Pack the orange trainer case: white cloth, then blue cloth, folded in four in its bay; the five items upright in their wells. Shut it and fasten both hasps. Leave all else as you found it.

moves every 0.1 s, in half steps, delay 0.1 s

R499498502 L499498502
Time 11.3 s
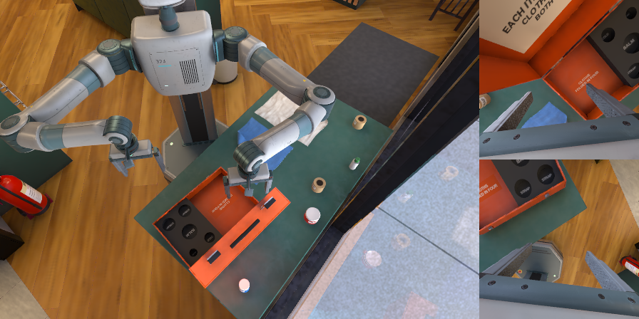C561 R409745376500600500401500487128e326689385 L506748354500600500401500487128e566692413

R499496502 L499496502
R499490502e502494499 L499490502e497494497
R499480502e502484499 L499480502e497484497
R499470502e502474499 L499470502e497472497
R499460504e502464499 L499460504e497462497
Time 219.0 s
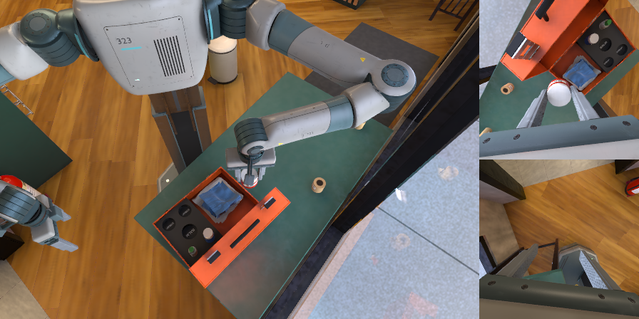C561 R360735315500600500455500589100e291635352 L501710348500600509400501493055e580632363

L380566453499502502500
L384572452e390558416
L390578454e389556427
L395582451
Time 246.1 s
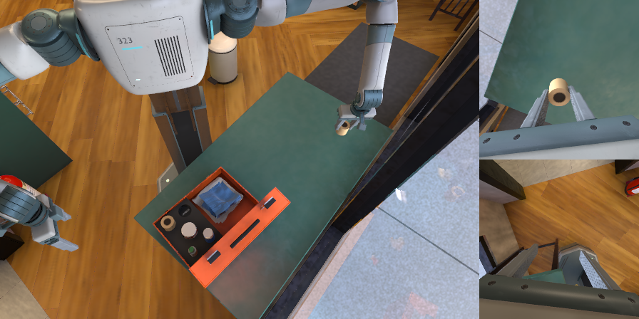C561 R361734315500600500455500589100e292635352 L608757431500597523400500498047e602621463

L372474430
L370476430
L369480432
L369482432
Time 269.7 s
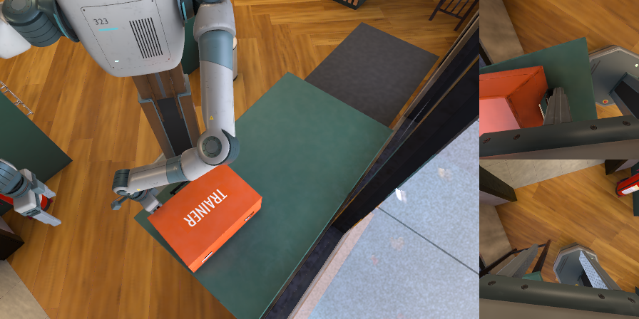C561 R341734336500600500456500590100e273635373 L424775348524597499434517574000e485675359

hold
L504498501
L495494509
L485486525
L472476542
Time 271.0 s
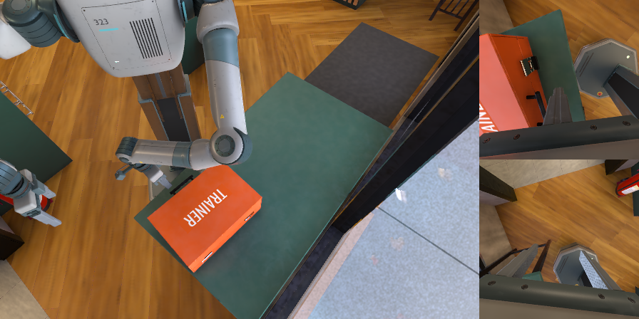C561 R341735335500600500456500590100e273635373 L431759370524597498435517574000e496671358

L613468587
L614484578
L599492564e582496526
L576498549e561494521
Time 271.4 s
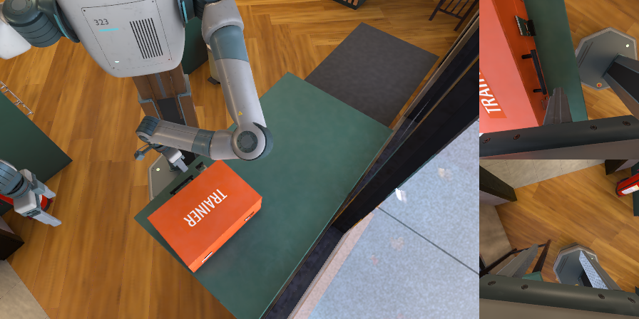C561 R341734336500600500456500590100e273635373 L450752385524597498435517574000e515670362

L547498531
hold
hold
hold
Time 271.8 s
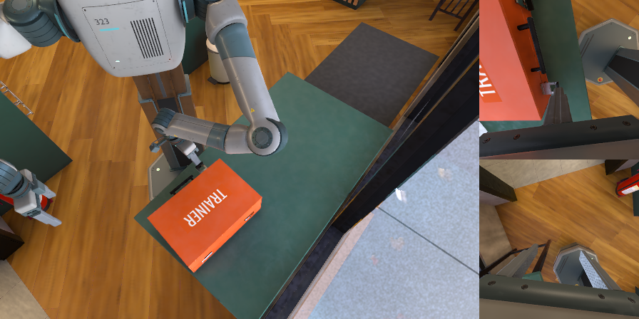C561 R341734336500600500456500590100e273635373 L457752390524597499435517574000e519669364

L503500503
hold
hold
hold
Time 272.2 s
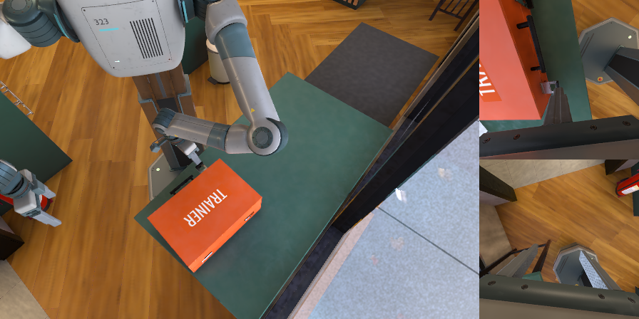C561 R341734336500600500456500590100e273635373 L458752390524597499435517574000e519669364

L501508502
L501522502
L501540502
L503552503
L504560501
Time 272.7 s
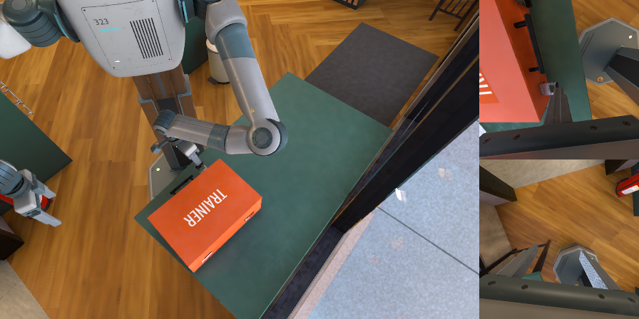C561 R341735335500600500456500590100e273635373 L457755390524597499435517574000e519671365

L504562499
L507562498
L507556498
L510548494
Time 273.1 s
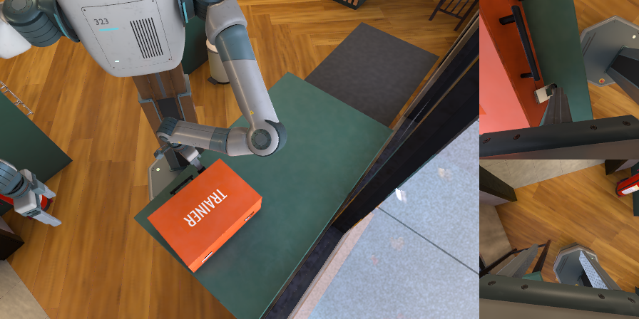C561 R341734335500600500456500590100e273635373 L458766389525597499435518574000e519677368

L513538489
L517530484
L519522482
L519518482e511490499
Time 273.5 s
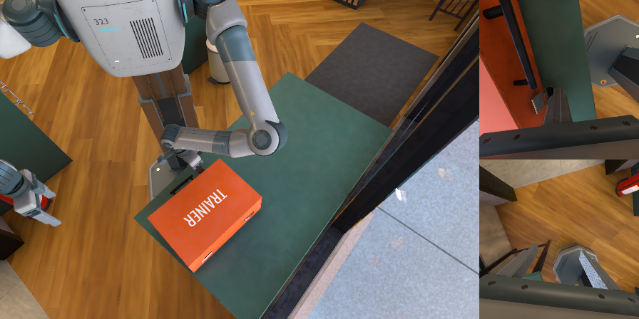C561 R341734336500600500456500590100e273635373 L460772388524597499434517574000e521678370

L519514482
L519512484
L516508486
hold
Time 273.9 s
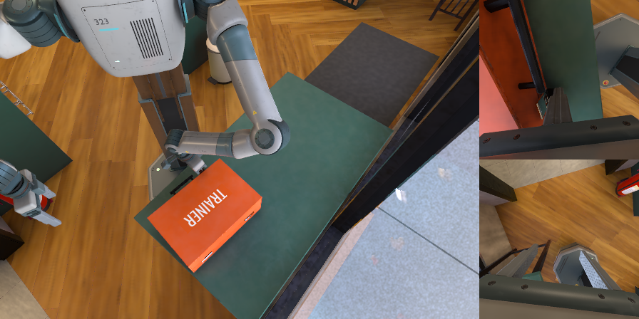C561 R341734335500600500456500590100e273635373 L462775385524597499435517574000e522677370

hold
L507504496
hold
hold
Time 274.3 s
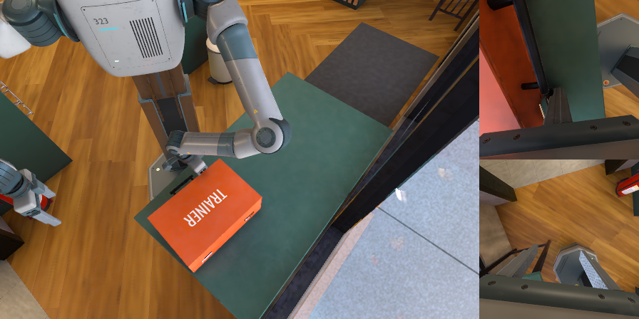C561 R341734336500600500456500590100e273635373 L463775384524597499434517574000e523676370

L499500504
L490494514
L476486529
L462474542
L454456541
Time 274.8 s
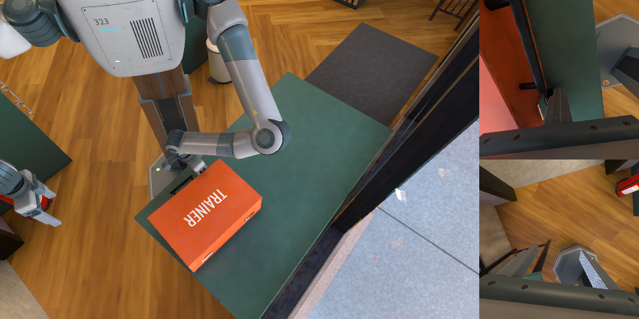C561 R342735335500600500456500590100e273635373 L462774385524597499434517573000e522677370

L451436535
L454412519e457476468
L455390505500500500540e458458457
L458376489500500500540e459444452
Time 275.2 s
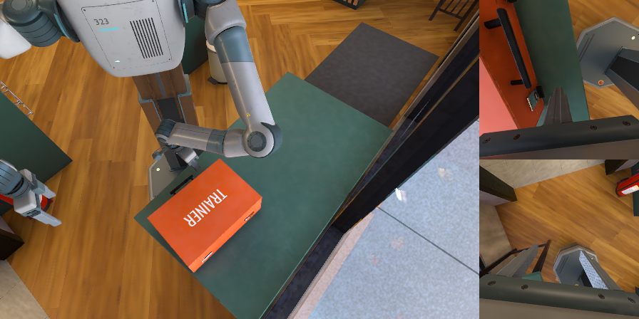C561 R341734336500600500456500590100e273635373 L454766391524597499435517574000e516678367

L461372477502502501540e465434451
L463374461500510506540e480422453
L464380449501518511540e497410456
L469390440500522515526
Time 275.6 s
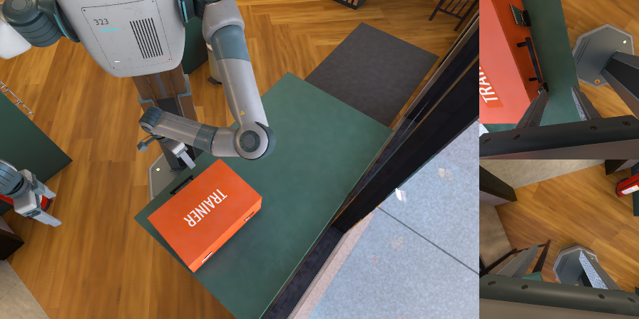C561 R341735335500600500456500590100e273635373 L447746387523597499435517574075e510668360

L475404439500522515500
L482428450501518513500
L489450464500514508500
L493470479
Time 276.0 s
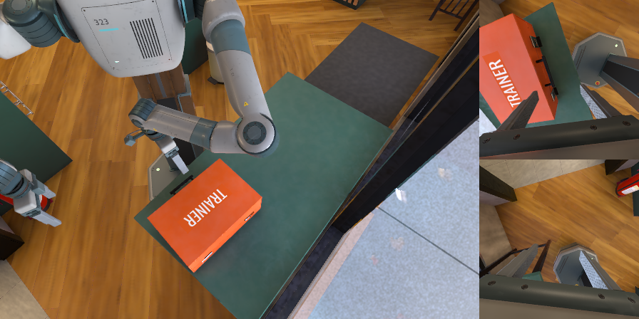C561 R341734335500600500456500590100e273635373 L443730378516599497443512582101e512655355

hold
hold
hold
hold
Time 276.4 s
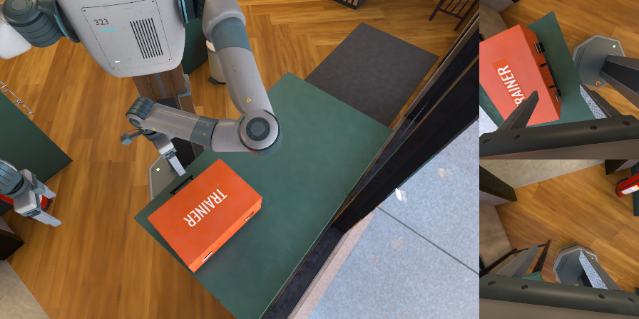C561 R341734336500600500456500590100e273635373 L442727375514599496446511584101e513651354

hold
hold
L501500502
hold
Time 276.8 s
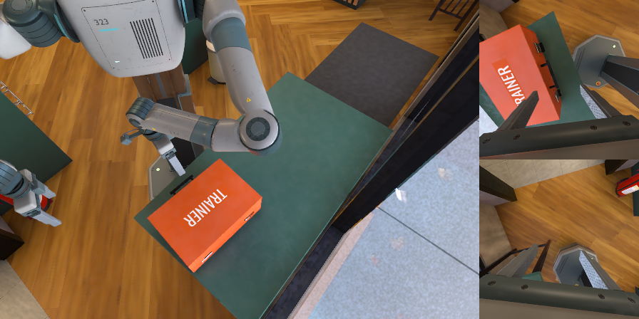C561 R341734336500600500456500590100e273635373 L442727375514599496446511584101e513651354

hold
hold
hold
hold
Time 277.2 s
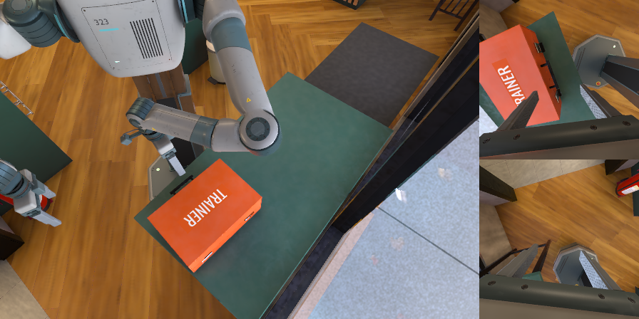C561 R341734336500600500456500590100e273635373 L442727375514599496446511584101e513651354

done
